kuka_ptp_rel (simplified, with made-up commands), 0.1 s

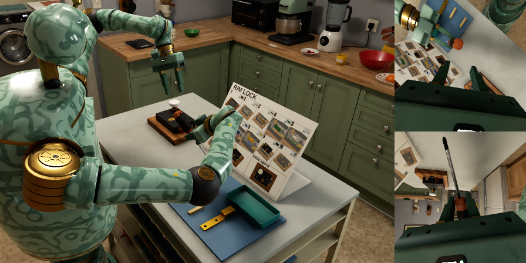R joints 78 6 -76 72 -86 77 -99, 435 148 188, -36 72 -60, -80 -57 -21, 26. L joints -26 118 46 119 148 -81 -65, 397 244 320, 14 -33 -93, -70 64 -33, 48. Torso joints 386. Base. Camera 188 -811 797, 23 82 -52, 96 -27 0

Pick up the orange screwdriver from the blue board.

R: PTP_REL {A1 -1.15, A2 -0.66, A3 1.47, A4 -0.85, A5 1.64, A6 -0.77, A7 3.10}
R: GRIP(0.1)
L: PTP_REL {A1 -1.84, A2 0.28, A3 1.57, A4 0.15, A5 -1.13, A6 1.43, A7 -5.46}
